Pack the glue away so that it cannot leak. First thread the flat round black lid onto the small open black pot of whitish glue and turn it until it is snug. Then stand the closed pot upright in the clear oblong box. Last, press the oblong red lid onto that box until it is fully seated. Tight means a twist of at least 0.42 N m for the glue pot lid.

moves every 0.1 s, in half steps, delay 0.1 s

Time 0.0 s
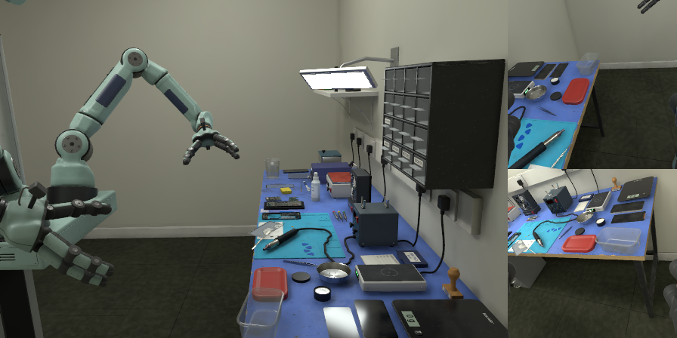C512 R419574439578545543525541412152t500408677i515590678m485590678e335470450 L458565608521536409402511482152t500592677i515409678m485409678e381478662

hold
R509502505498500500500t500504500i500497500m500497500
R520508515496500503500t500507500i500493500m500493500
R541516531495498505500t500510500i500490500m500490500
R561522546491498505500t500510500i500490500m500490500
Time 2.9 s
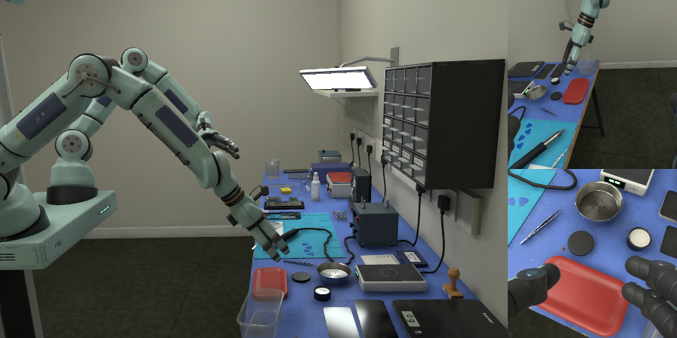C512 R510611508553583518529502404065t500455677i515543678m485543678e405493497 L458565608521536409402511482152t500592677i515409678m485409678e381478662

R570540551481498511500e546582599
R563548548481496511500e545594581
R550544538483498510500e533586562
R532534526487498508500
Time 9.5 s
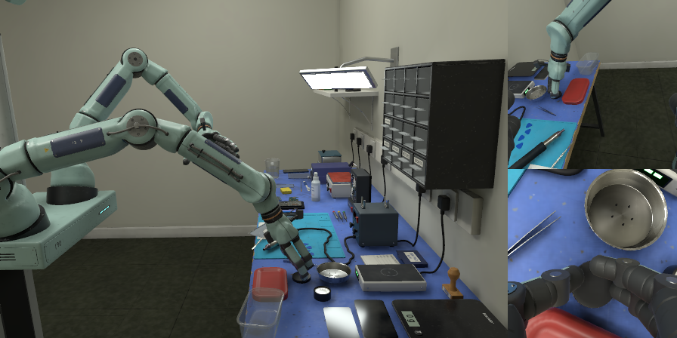C512 R528635520543590504533488406016t500480675i515507672m485530680e421530523 L458565608521536409402511482152t500592677i515409678m485409678e381478662

R500492500
R500488500
R500484500
R500476498498498498500
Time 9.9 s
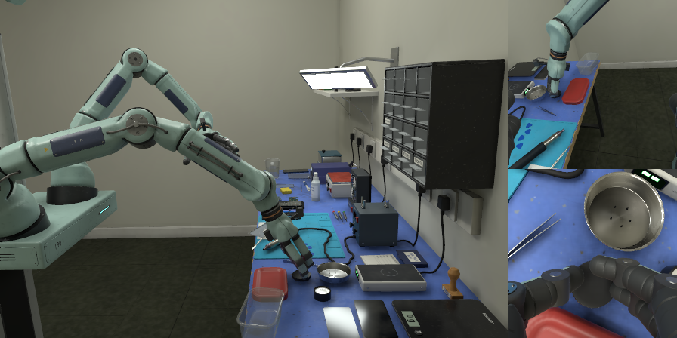C512 R529633520543590504533488406016t500480675i515507672m485530680e420529523 L458565608521536409402511482152t500592677i515409678m485409678e381478662

R499470492496494499500
R499466466492486497500
R500470437488480498500
R500484415486478498500
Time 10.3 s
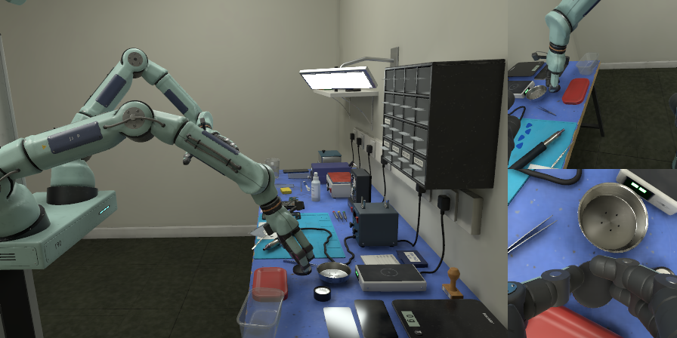C512 R529627516545589502539483409015t500480675i515507672m485530680e419524522 L458565609521536409402511482152t500592677i515409678m485409678e381478662

R500494411485478496500
R500500409485478496500
R500500415487478496500
R501498431490482497500
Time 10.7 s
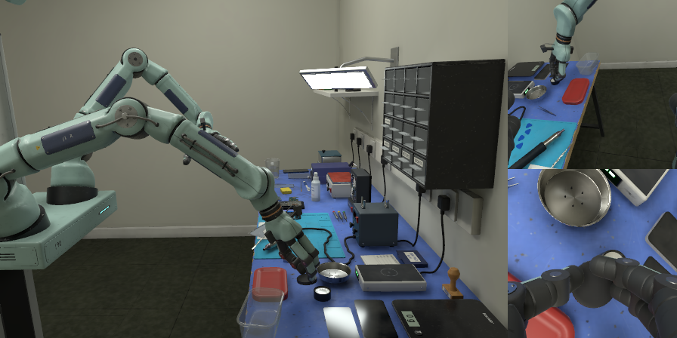C512 R529625497547588500552473419015t500480675i515507672m485530680e420521510 L458565608521536409402511482152t500592677i515409678m485409678e381478662

R500500454494488499500
R501498478496494499500
hold
R500500500
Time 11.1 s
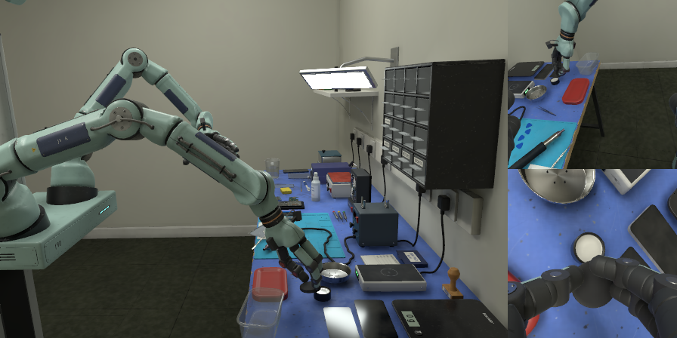C512 R529625489548588500558469425015t500480675i515507672m485530680e420521502 L458565608521536409402511482152t500592677i515409678m485409678e381478662

hold
hold
R509502507
R520504515500498500500
R534508528500496500500
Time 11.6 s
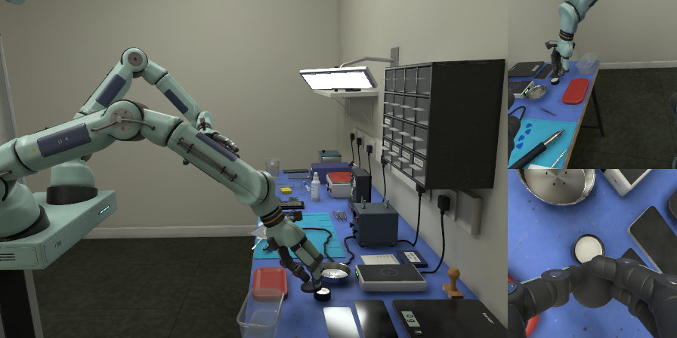C512 R530625490548588500558469425015t500480675i515507672m485530680e420521502 L458565608521536409402511482152t500592677i515409678m485409678e381478662

R539512531500496500500
R530516526500496500500
R516518514
R506516503
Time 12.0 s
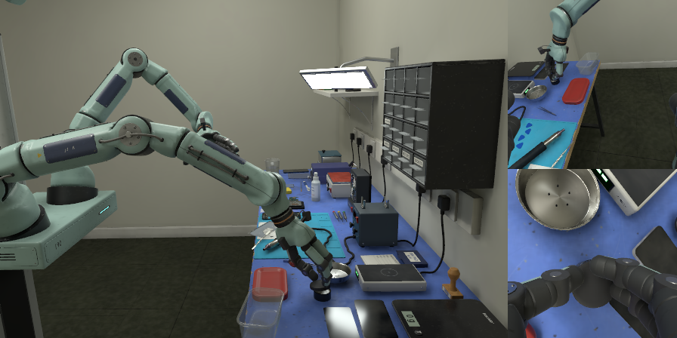C512 R537628496547588502560469426015t500480675i515507672m485530680e423531505 L458565608521536409402511482152t500592677i515409678m485409678e381478662

R502512500
R502506498
R503502495
R505500495
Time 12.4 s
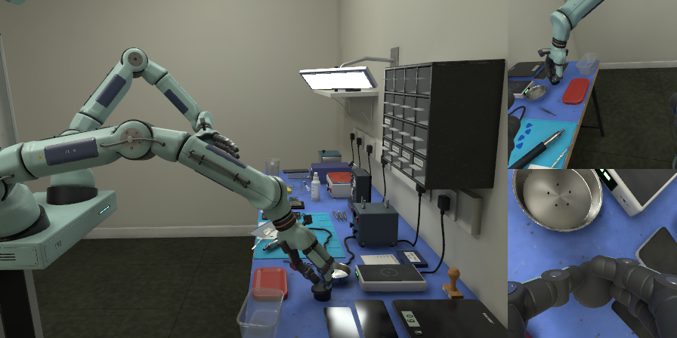C512 R538630496548588502560469426015t500480675i515507672m485530680e423534505 L458565608521536409402511482152t500592677i515409678m485409678e381478662

R507502493502500500500
R505502493508500503500
R503502494515500506500
R501502494517500508500
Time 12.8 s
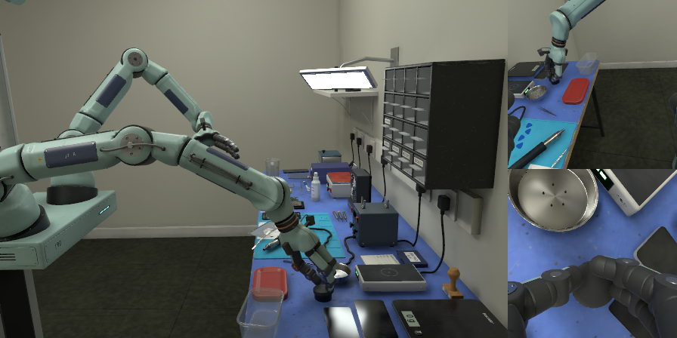C512 R539631495546588505560472425015t500480675i515507672m485530680e424537503 L458565608521536409402511482152t500592677i515409678m485409678e381478662

R501504496517500508500
R500504498513500506500
R500506498
hold
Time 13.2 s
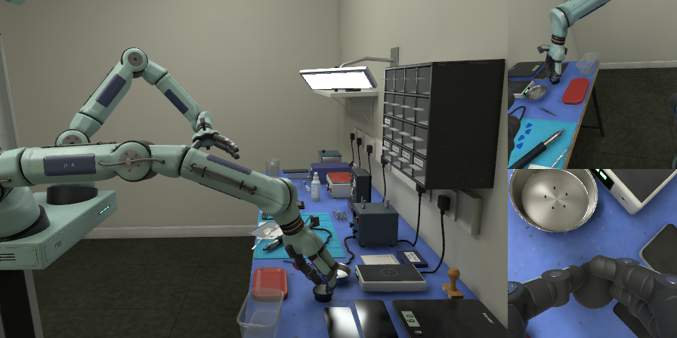C512 R539631494542590514561483423015t500480675i515507672m485531680e424546497 L458565608521536409402511482152t500592677i515409678m485409678e381478662

hold
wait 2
R500510500
R500514500
R498516500
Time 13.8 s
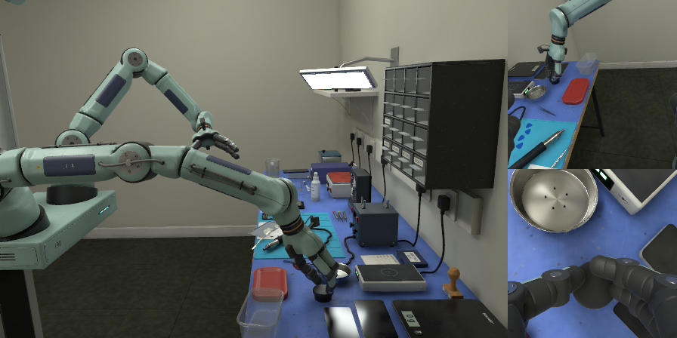C512 R539631494542590514561483423015t500481675i515507672m485531680e424547496 L458565608521536409402511482152t500592677i515409678m485409678e381478662

R498518500502502502500
R500520500502514502500
R500520500502530502500
R500522500500538502500
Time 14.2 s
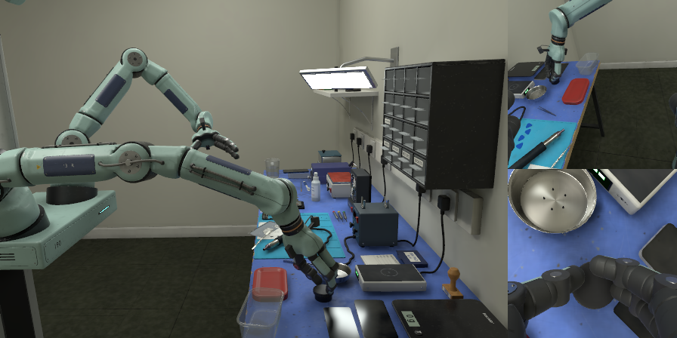C512 R539631494543589512559483421015t500481674i515507672m485531680e425546497 L458565608521536409402511482152t500592677i515409678m485409678e381478662

R500522500500540502500
R500522500502540502500
R500522500502540502500
R500522500502540502500
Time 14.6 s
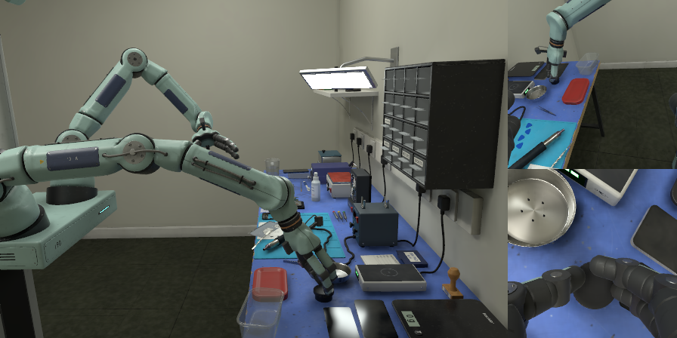C512 R540631494545589500535483408015t500481674i515507672m485531680e425543505 L458565608521536409402511482152t500592677i515409678m485409678e381478662

R500522500502540502500
R500522498502542502500
R500524498502538502500
R498524498502526502500
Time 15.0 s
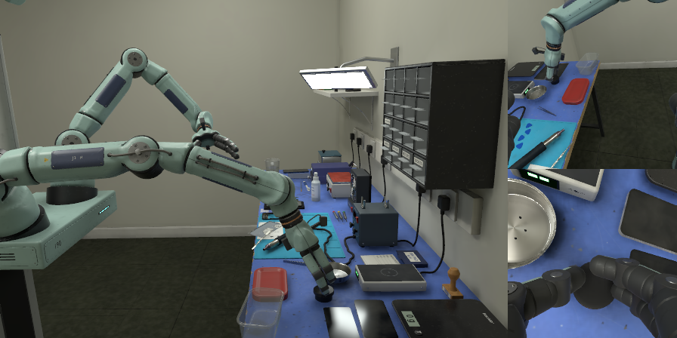C512 R540631494543589488509483402015t500481674i515507672m485532680e425548511 L458565608521536409402511482152t500592677i515409678m485409678e381478662

hold
hold
hold
R495514497 L501504494494502501500t500496500i500504500m500504500
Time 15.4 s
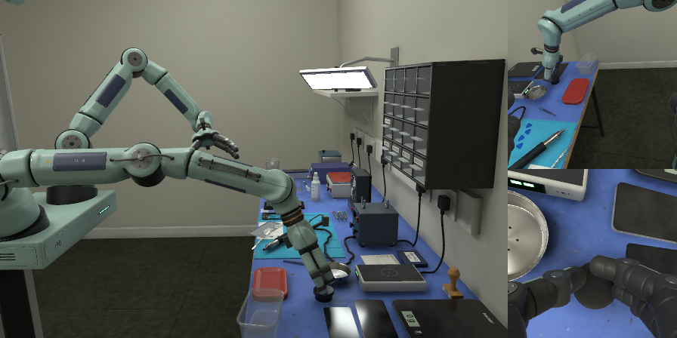C512 R541631494542589483498482402015t500482674i515507672m485532680e425552512 L458565608521536409402511482152t500592677i515409678m485409678e381478662

R494502497 L500508486486502500500t500493500i500507500m500507500
R492480499 L501514478476504501500t500490500i500510500m500510500
R488452502 L498518470466506501500t500490500i500510500m500510500
R483424506502500500500 L498520468462506501500t500491500i500510500m500510500
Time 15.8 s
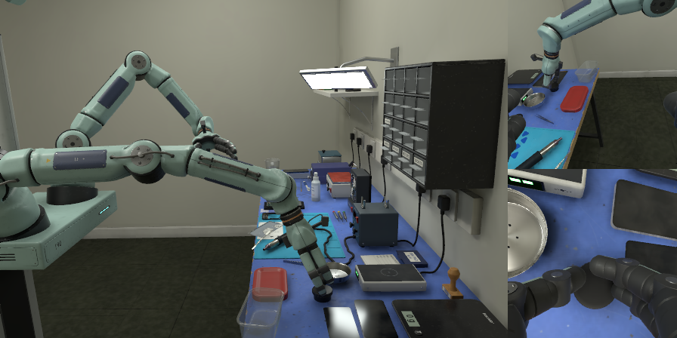C512 R540631494541590484498483401015t500482674i515507672m485532680e425549513 L458566606519528406402509483146t500585677i515417678m485417678e384482663

R474414514 L496522468460504501500t500493500i500510500m500510500
R465414523 L495522466462504501500t500494500i500511500m500511500
R456420530 L495522464462506501500t500494500i500511500m500511500
R449428537 L497520464460506501500t500493500i500511500m500511500
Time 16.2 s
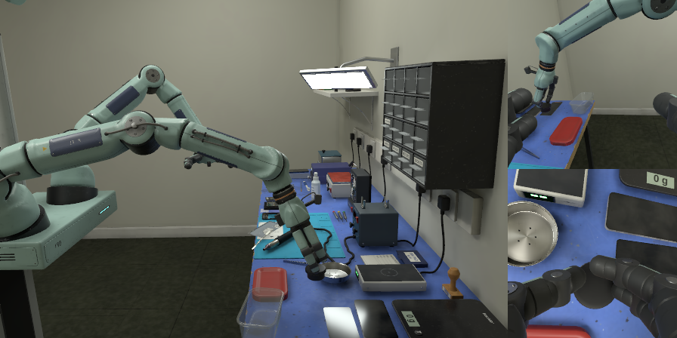C512 R535614496541590485498484401015t500482674i515507672m485532680e421528519 L457570599515501401401504485123t500575677i515430678m485430678e395496670

R445434542 L497522464460506501500t500493500i500511500m500511500
R444438546 L497522464462506501500t500492500i500511500m500511500
R442440546499500504500 L497522464462506501500t500492500i500511500m500511500
R442440546 L495522464462506501500t500491500i500511500m500511500
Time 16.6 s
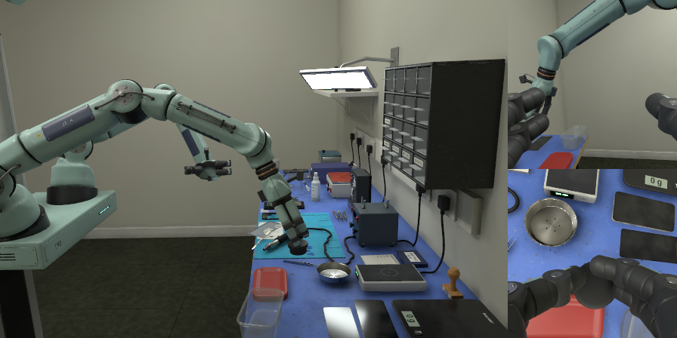C512 R524600505542590485498484401015t500482674i515507672m485532680e412509528 L457574591510474404401500489101t500566677i515443678m485443678e405516674

R444440546 L497522464462504501500t500491500i500510500m500510500
R444440546 L497520462462504501500t500491500i500505500m500505500
R442440546 L497520462462506501500t500491500i500504500m500504500
R442440546500502502500 L495520462462506501500t500491500e525618478
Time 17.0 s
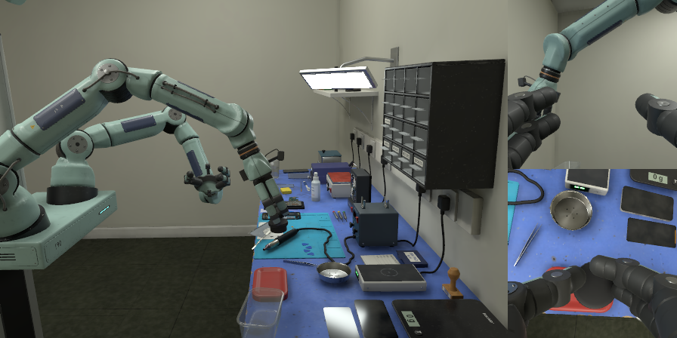C512 R511588514541590485498484401015t500482674i515507672m485532680e400495536 L456577584507449414400498494079t500555677i515454678m485454678e412539675

R442440546 L495520462462506501500t500499499i500503499m500503499e520616469
R444438546 L497520460462506501500t500491499i500509499m500509499
R444438546 L497520460462504501500t500498500i500501500m500501500
R444440546499500504500 L496520458462504501500t500496500i500501500m500501500
